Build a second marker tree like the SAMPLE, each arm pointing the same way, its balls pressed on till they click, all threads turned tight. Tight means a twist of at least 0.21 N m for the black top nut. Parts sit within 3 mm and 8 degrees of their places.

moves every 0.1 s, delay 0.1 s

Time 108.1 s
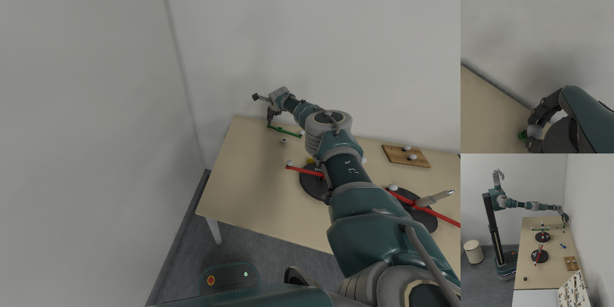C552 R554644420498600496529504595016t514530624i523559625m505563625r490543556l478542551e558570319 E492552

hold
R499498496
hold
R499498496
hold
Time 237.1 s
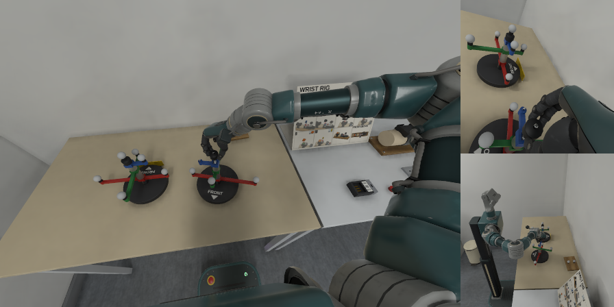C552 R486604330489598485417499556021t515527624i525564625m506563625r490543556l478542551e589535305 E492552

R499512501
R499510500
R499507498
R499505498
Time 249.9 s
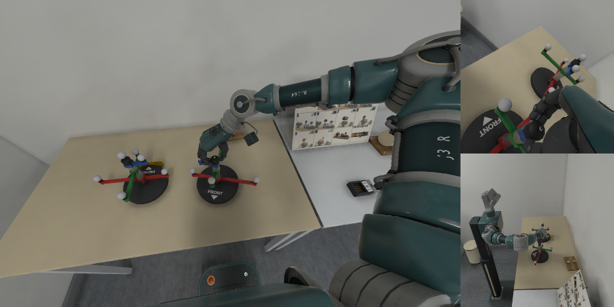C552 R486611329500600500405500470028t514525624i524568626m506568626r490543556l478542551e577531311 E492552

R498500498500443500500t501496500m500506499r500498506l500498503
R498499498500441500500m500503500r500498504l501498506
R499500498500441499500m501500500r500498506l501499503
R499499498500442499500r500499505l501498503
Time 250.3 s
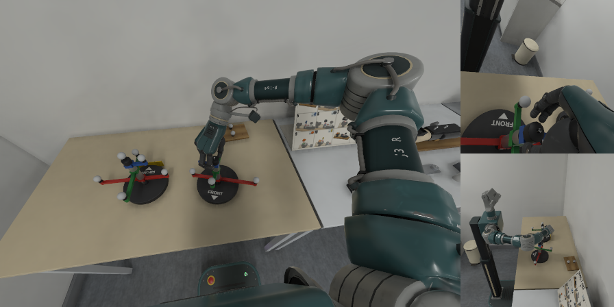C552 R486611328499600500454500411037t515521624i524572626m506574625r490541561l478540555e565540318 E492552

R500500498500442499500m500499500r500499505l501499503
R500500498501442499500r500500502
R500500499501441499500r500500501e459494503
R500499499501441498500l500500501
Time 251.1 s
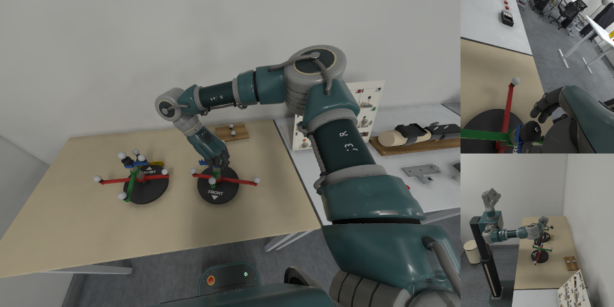C552 R487611328499600499590500457037t515521624i524573626m506573625r490540566l479539559e537539322 E492552

R500499500501441499500
R499499500500442499500
R499499500500442500500
R500499500500442500500
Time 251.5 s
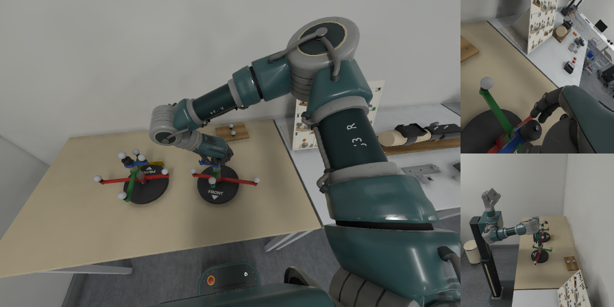C552 R487611329500600499593500536037t515521624i524573626m506573625r490540566l479539559e535530320 E492552

R500500499500442500500
R499500499500442499500
R499500499500442500500
R499499499500444500500
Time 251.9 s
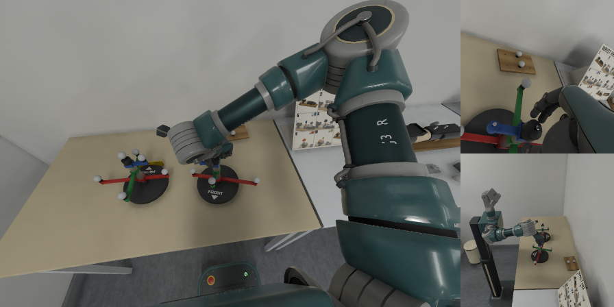C552 R487611329500600499538501593037t515521624i524573626m506573625r490540566l479539559e546525318 E492552

R499499499501453500500
R499499499501464500500
R498500499500479500500
hold
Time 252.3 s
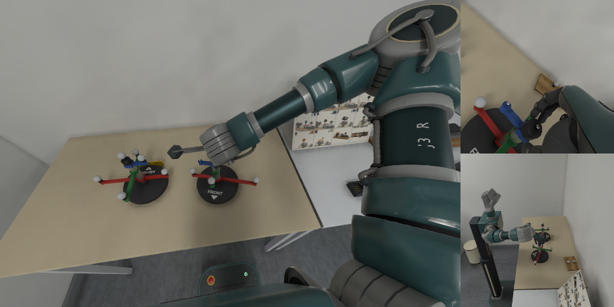C552 R486611329500600500478500598037t515521624i524573626m506573625r490540566l479539559e563524314 E492552

hold
hold
hold
hold
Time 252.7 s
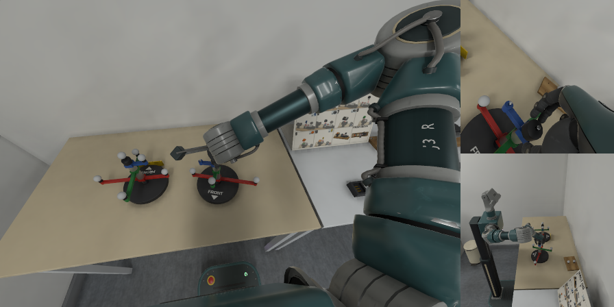C552 R486611329500600500475500597037t515521624i524573626m506573625r490540566l479539559e565524314 E492552

Rt500503500i500496500m500497500
R498500499500501500500t500505500i500494500m500495500
Rt500505500i500494500
R498500498500503500500t500505500i500494500m500495500
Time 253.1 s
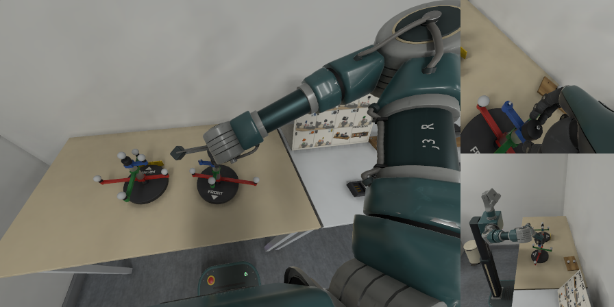C552 R486611329500600500476500597030t515524624i524568626m506569625r490540566l479539559e565524314 E492552

R499499498500512500500t500504500i500494500m500495500
R499499498500524500500t500502500i500499500m500495500
R499500499500539500500i499497499m501500500
R499500498500551500500t501508498i499494498m500498498r500500499e455505511
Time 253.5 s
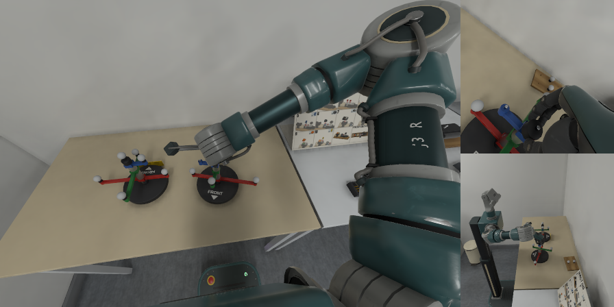C552 R486611329500600499498501600024t515526625i525566626m506565626r490540566l479539559e561524315 E492552

R499500498501557500500t502515496i498491497m500495497r500500497l500501498
R499500498501558500500t503519494i498489497m499492497l501500497
R500499498500559500500t503518495r500500497l501501497
R500499498500559500500r500500497l501501498e472514505
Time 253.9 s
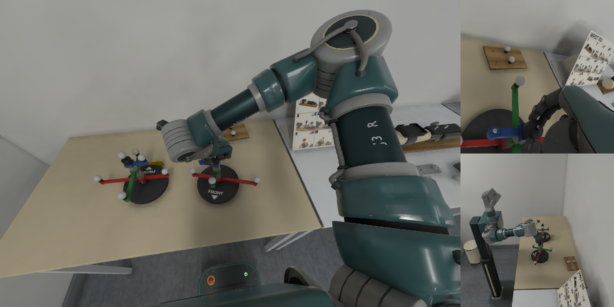C552 R487611329499600500569501573021t514528624i524565626m506565625r490540563l479539557e544527319 E492552

R500499498500558500500t503517495r500500497l500500498
R500499497500558500500r500500497l500500498
R500499497500558500500
R500499497500558500500m500495498r500501497l500501498
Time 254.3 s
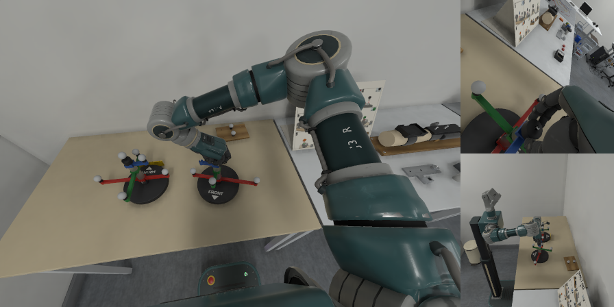C552 R487611329499600500600501500021t515528624i524564626m506563624r490540560l479540554e536534321 E492552

R500499497500558500500e506513503
R501499497500558501500
R501500497500558501500r500501499l500501498
R501500497500558501500e529507500
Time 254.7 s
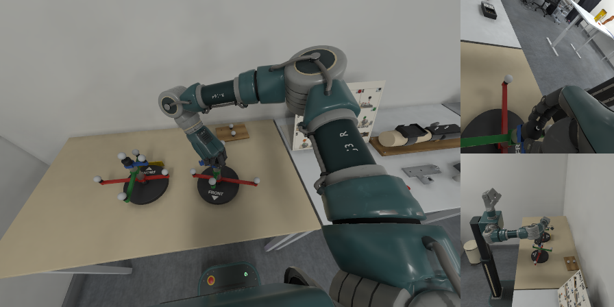C552 R487611328500600500569500428021t515527624i524563626m506563624r490541557l479541552e538539322 E492552

R500499497500558501500
R500499497500558501500i499492498m500497499r499501499
R500500497500559501500
R500500497500559501500
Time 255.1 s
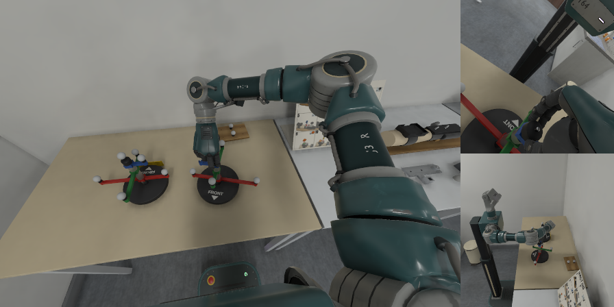C552 R486611328500600500496500400021t513526624i524562625m506562624r490542556l478542551e550541321 E492552

R500500498501558500500e547492486
R500500498501558501500t506519495r500501499
R500500498501558501500
R501500498501557501500
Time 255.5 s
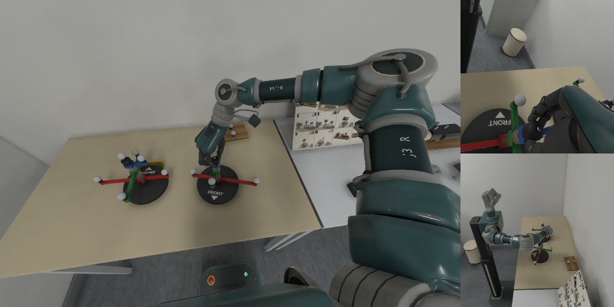C552 R486611329501600500425501434021t512526624i524562626m506563625r490543556l478542551e568538316 E492552

R501500498501548501500t507520494m500495498
R500500498501537501500e508469486
R500500497501521501500
Rt507518495i498490497
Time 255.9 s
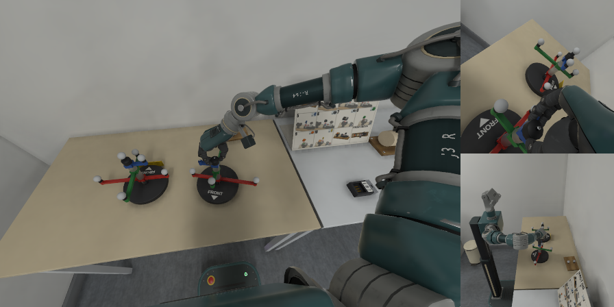C552 R486611329500600499401500490021t513528624i525564626m506564625r490543556l478542551e577528310 E492552

hold
hold
R499500498500500500500
hold
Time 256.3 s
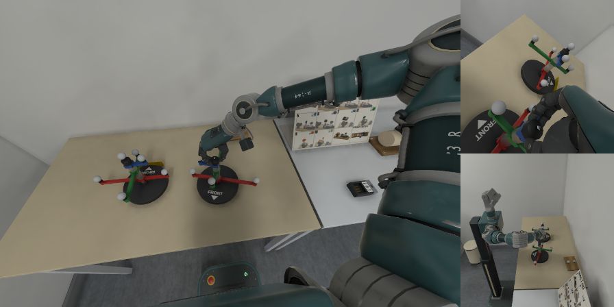C552 R486611329500600499400500493021t514528624i525564626m506564625r490543556l478542551e577525309 E492552

hold
hold
R499500499500500500500
hold
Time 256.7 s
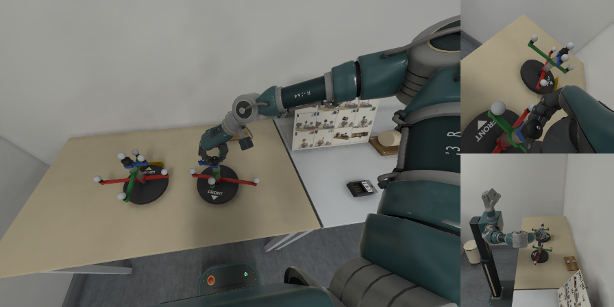C552 R486611330500600498400500494021t515528624i525564626m506564625r490543556l478542551e577525309 E492552

hold
hold
R499500496501498500500t503513497i498492498m500497499
R500500495502497499500t501504499i499498499m500499499
Rt500499500i500501500m500501500
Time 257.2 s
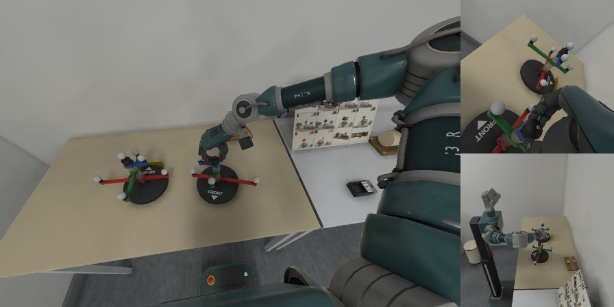C552 R486611330500600498400499493021t516527624i524564626m506564625r490543556l478542551e577526309 E492552

R499500496501496500500t500499500i501501500m500501500
R499499496500488500500t500498500i500501500m500502500
R499499497500476500500t501498500i500503500m500502500
R499500498500461499500t501494500i500508500m500506500r500499502l500499501
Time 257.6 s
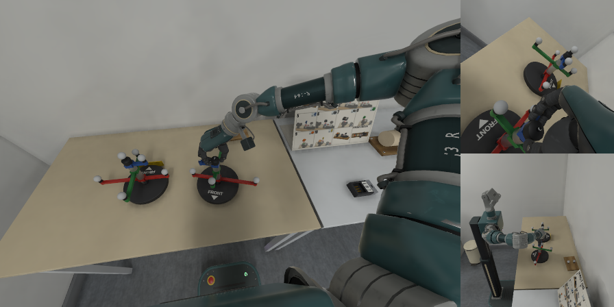C552 R486611329500600500401500485026t515525624i525566626m506566625r490543556l478542551e577528310 E492552

R498501499500449500500t500495500m500507500r500498504l500499504
R498500498500443500500t499497500i499504499l500499503
R498499498500442500500t499500500m500502500r500499506l501499505
R498499497500442499500
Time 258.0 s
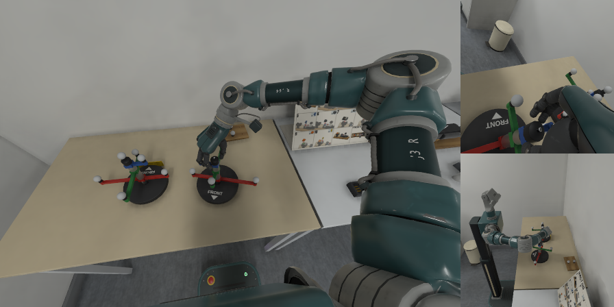C552 R486611329500600500429500429038t516520624i524573626m506573625r490541559l478540554e570539316 E492552

R499500497500442499500r500500504l500500503e449504514
R500500498500441498500r500500502l500500502
R500499499501441498500i500499500r500500502l500500502
R499499499501442499500
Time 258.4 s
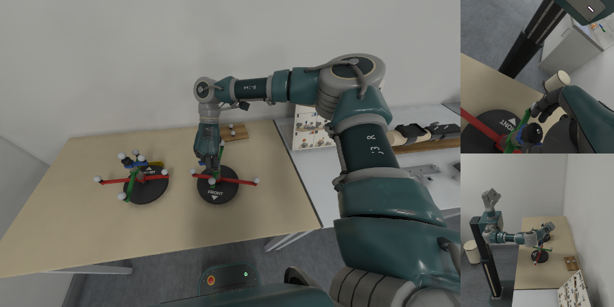C552 R486611328499600500502500400038t515520624i524573625m506574625r490541564l478540558e552542321 E492552

R500500499501442499500
R500500499501442498500l501499501
R500499500501441498500e477488498
R499499500501441499500e480476495
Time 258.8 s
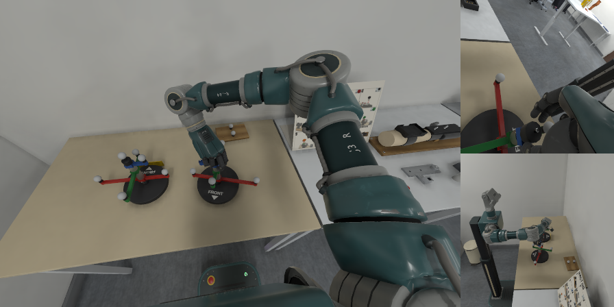C552 R487611328499600500573500432037t515521624i524572625m506574625r490541565l478539559e539541322 E492552

R500499500501441499500e487471493
R500500499501442499500
R500499500500442499500
R499499500500442499500
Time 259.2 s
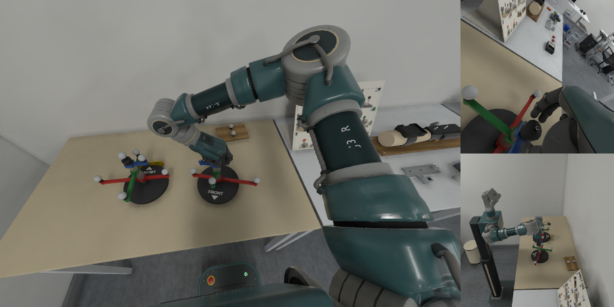C552 R487611329500600500600500507037t515521624i524572625m506574625r490541566l479539560e534531320 E492552

R499499500500442500500
R499500499500442500500
R499500500500443500500
R499500499500443499500
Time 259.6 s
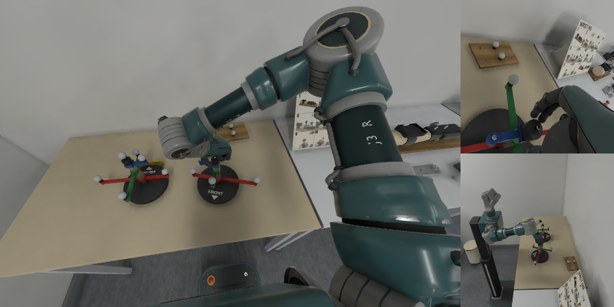C552 R487611329500600499564501577037t515521624i524572625m506574625r490541566l479539560e543526319 E492552

R499499499500444499500
R499499499500452500500
R499499499500463501500
R498500499500479501500
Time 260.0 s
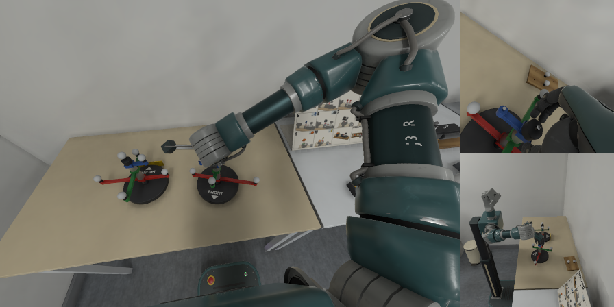C552 R486611329501600500494501600037t515521624i524572625m506574625r490541566l479539560e559524315 E492552

hold
R498500499
hold
hold
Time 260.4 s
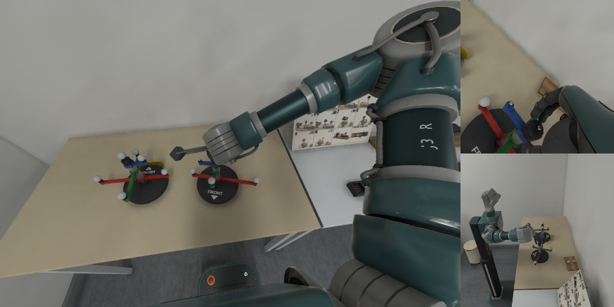C552 R486611329500600500475500597037t515521624i524572625m506574625r490541566l479539560e565524314 E492552

hold
hold
R500500499
hold
hold
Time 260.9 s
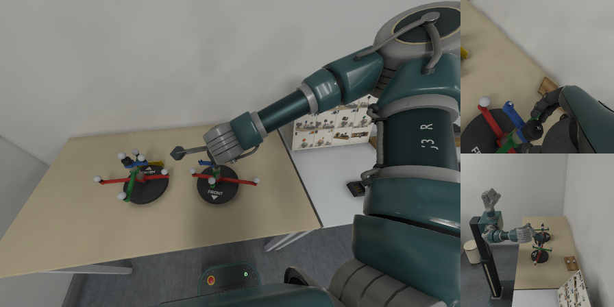C552 R486611329500600500476500597037t515521624i524572625m506574625r490541566l479539560e565524314 E492552

R499500499
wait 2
Rt500505500i500496500m501496500
R499499499500501500500
Rt500505500i500496500m500496500
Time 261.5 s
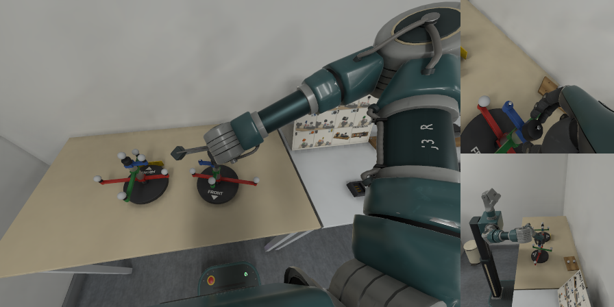C552 R486611329500600500476500597033t515523624i524570625m506572625r490541566l479539560e565525314 E492552

R499499498500503500500t500505500i500496500m500496500
R499500498501512500500i500496500m500496500
R499500498500524500500t500499500i500496500m500496500
R499500499500539500500i500501500m500496500e462501510
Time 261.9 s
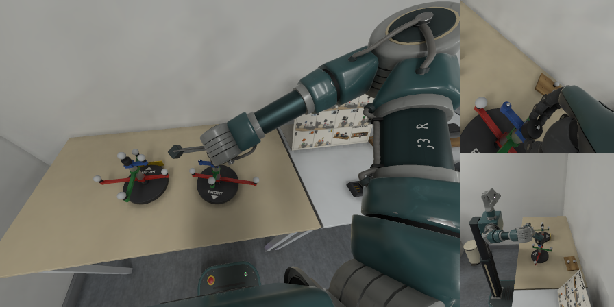C552 R486611329499600500487500599025t515527625i524567625m506567625r490541566l479539560e563525315 E492552

R499500499500551500500m500495500
R499500498501557500500t501509498i499497499m500499499l500500499
R499500497500558500500t501515497i499492499m500496498r500500497l500500498
R500500498500558500500t502520495i499490498m499494497l501500497e465513506
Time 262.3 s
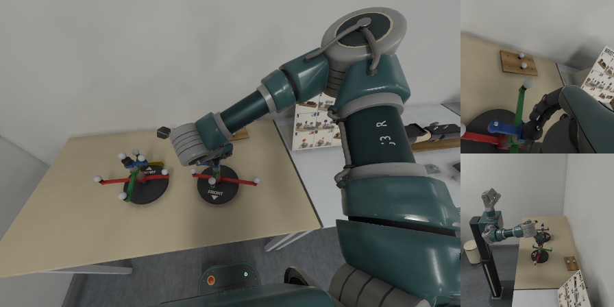C552 R487611329499600500553500585023t514527624i523566625m507564625r490541565l479539559e548527319 E492552

R500499499500559500500t503517495m499493497r500500497
R500499498500559500500t503517495i499491497m499493497r500500497l501501497
R500499498499558500500t504517495
R501499498499558500500m500494498r500500497l500500498
